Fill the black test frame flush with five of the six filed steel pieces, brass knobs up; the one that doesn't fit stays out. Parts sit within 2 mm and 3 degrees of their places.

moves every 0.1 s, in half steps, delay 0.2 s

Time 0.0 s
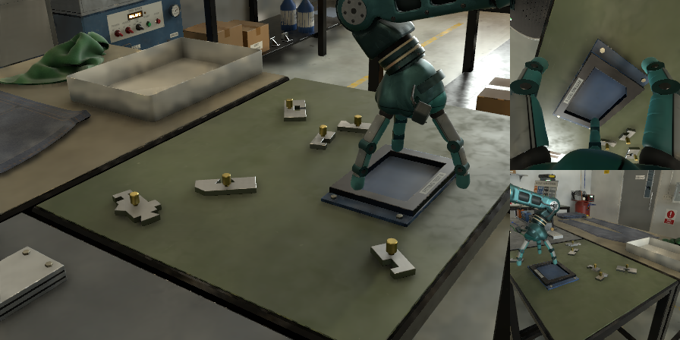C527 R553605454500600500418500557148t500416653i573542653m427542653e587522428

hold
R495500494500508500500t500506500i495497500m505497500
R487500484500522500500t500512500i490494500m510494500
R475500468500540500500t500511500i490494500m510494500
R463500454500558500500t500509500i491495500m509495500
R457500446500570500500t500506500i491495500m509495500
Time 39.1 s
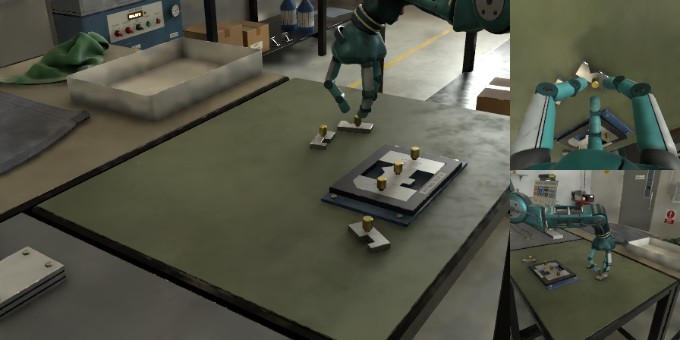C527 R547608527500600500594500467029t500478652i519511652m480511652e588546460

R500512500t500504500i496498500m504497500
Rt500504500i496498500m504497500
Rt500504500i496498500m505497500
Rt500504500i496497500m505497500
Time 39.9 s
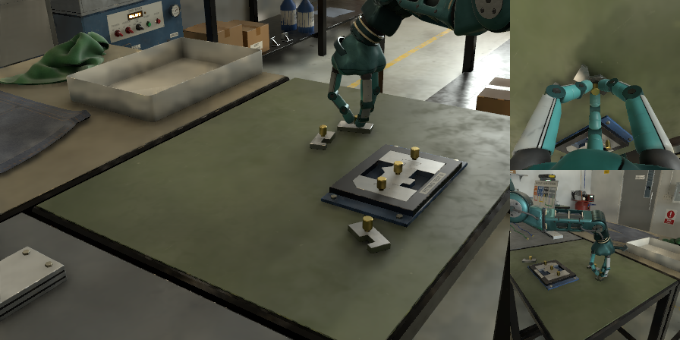C527 R547613527500600500594500467011t500487653i512507653m488507654e588545460

R500502500t500523485i471483476m531482475
Rt500522486i471483477m530483476
Rm529483477
R500500500
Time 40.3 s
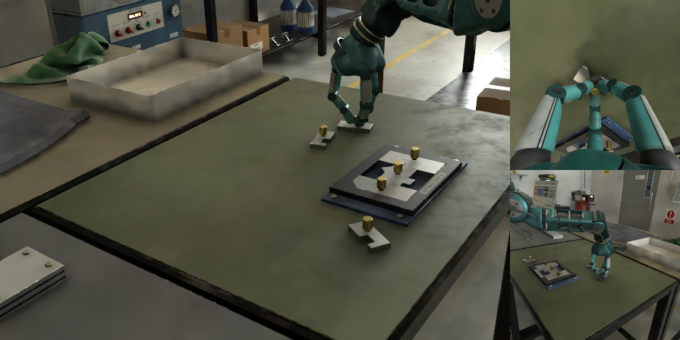C527 R547613527500600500594500467007t500489651i511506652m490506652e587545460

hold
R500486500500498500500
R501464497500496500500
R498452496500476500500
R491456491500444500500
R487468491500422500500t500524484i468482474m533481473
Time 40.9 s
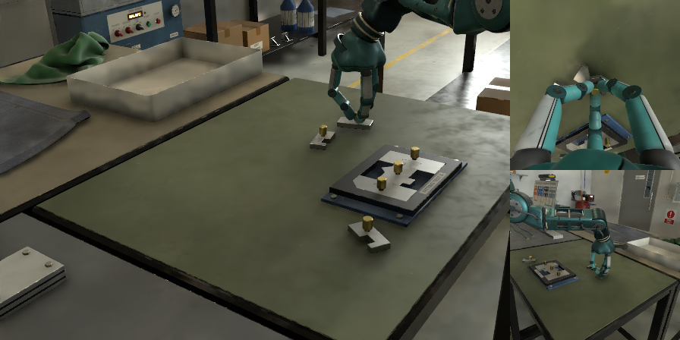C527 R547610527500600500595500468007t500489651i511506652m490506652e588546460

R485478492497414499500t500527481i465480469m536480468
R484486495497414499500t500530478i462479464m538478463
R483488493498412501500
R484490490501412502500t500529479
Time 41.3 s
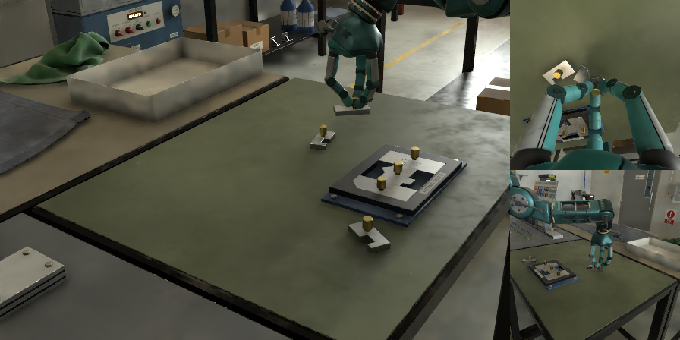C527 R545603525501600500598499518007t500489651i511506652m490506652e585541466

R484490490503412501500
R485492492504414500500
R485494492507414501500
R487496491510412502500
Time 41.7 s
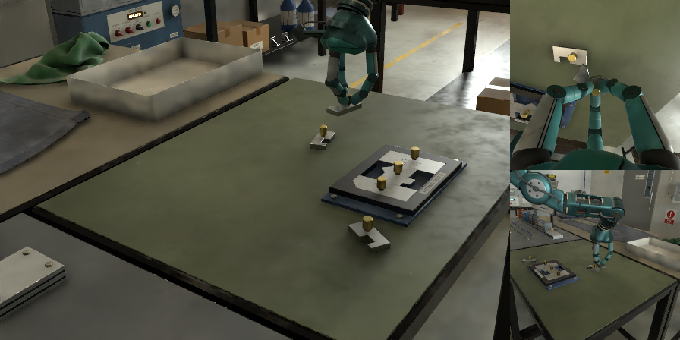C527 R541601523500600501567499575007t500489651i511506652m490506652e579529476

R489496492512412501500
R489496492511414499500
R491498491507414496500
R491500491506412495500
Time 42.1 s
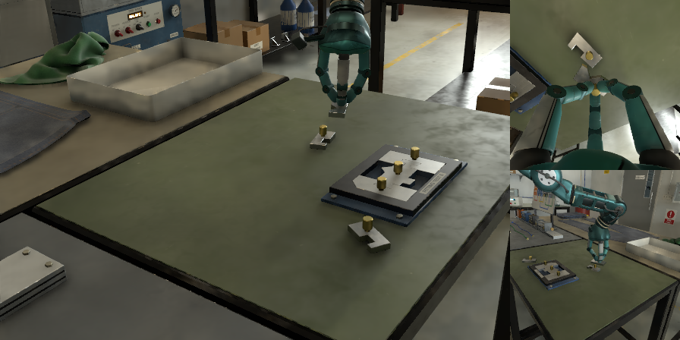C527 R538600522496600508508493599007t500489651i511506652m490506652e572521479

R492500488504412496500
R494500488502414495500
R495500485498414492500
R495500482497414490500
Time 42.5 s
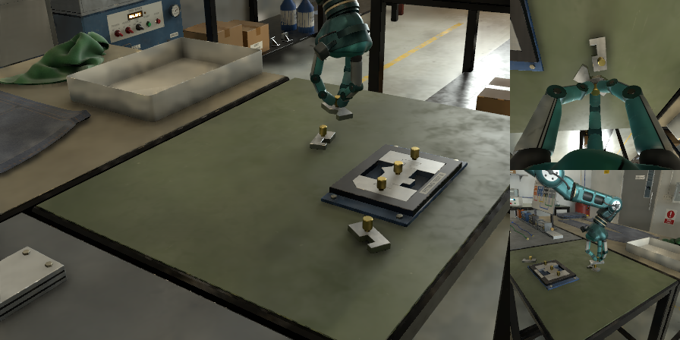C527 R537601520493599509446489583007t500489651i511506652m490506652e565519477

R496500479495414489500
R497500472495414489500
R499500467495412489500
R506502454495418491500
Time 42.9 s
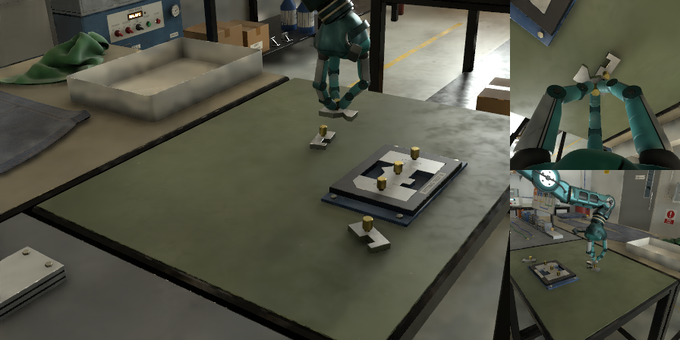C527 R536601517495600504409494542007t500489651i511506652m490506652e561523471

R510500444498426496500
R516502425500436500500
R523502408501442502500
R530504395501444502500
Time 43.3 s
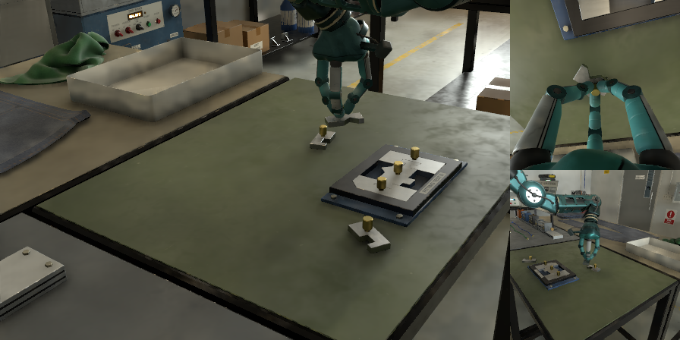C527 R536601509501600499402501481007t500489651i511506652m490506652e565539456

R534508386500442500500
R529514402500444500500
R519518435500446500500
R506520468498460501500
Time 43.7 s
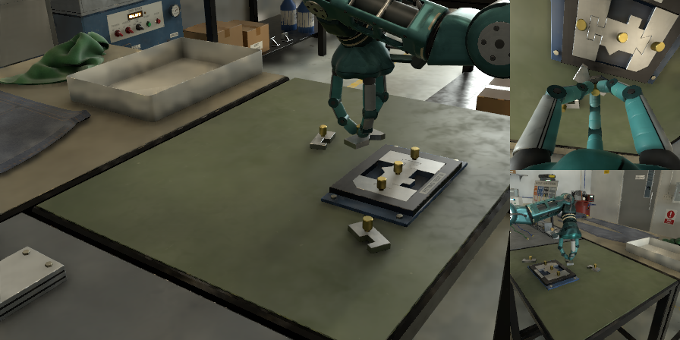C527 R543602485501600500423500436007t500489651i511506652m490506652e581554434

R500522491
R498516501
R498506501500500500500
hold
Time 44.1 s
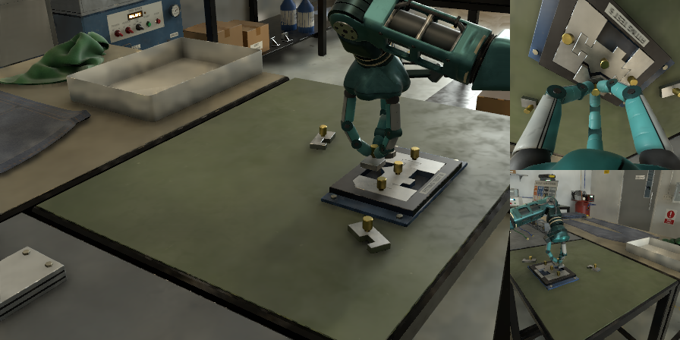C527 R546606476501600500444500417007t500489651i511506652m490506652e590558426

hold
Ri462480464m539479463
R500500500i462480464m539479463
R501504502499500503500i462480464m539479463
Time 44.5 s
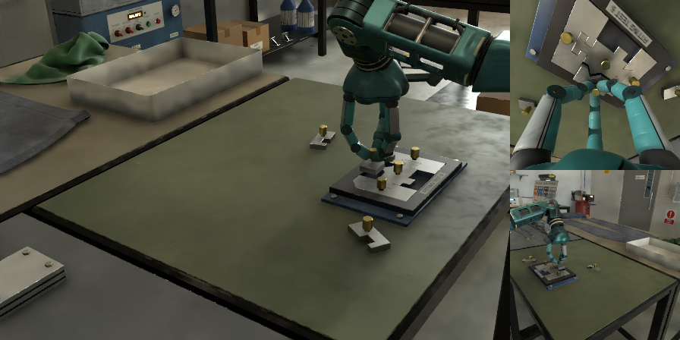C527 R545608476501600499444500417007t500489651i511506652m490506652e590558426

R500506500497498504500i462480464m539479463
R502508499i462480464m539479463
R502508499i462480464m539479463
R502508499i462480464m539479463
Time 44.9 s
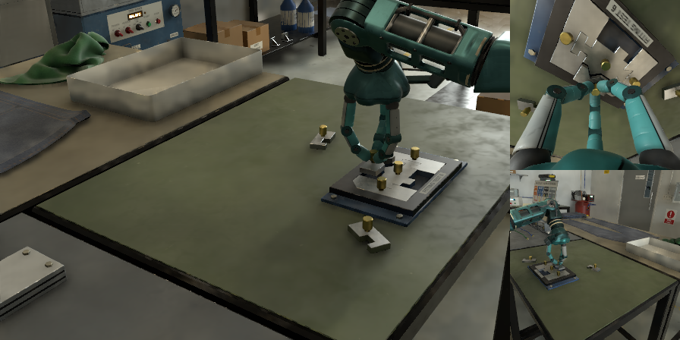C527 R545608476499600499444498417007t500489651i511506652m490506652e591558426

R500508500i462480464m539479463
R500510500i462480464m539479463
R500510500i462480464m539479463
R500510500i462480464m539479463
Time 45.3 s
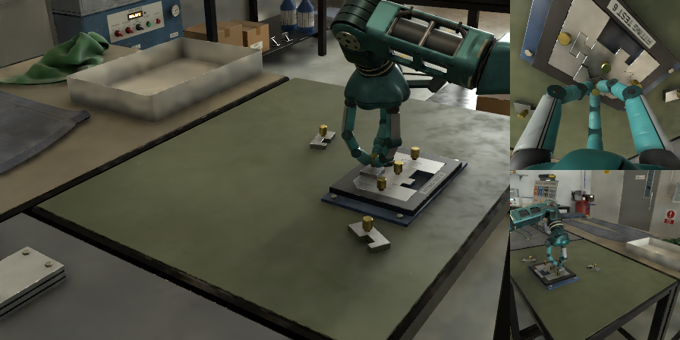C527 R545610476499600498445498417007t500489651i511506652m490506652e591558426

Ri462480464m539480463
Ri462480464m539480463
R500504500i462480464m539480463
Ri462480464m539480463
